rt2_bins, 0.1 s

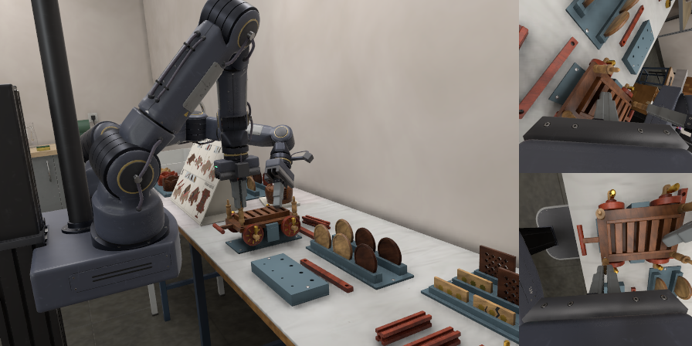R 361 -29 140, 0 0 -100, 100 -1 0, 5. L 492 13 104, -42 -51 -75, -65 -42 64, 0. Base. Camera -44 -1048 440, 41 89 -20, 90 -43 -8

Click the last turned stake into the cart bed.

0 128 128 126 128 128 128 254 128 128 128 128 128 128 254 128 128 128
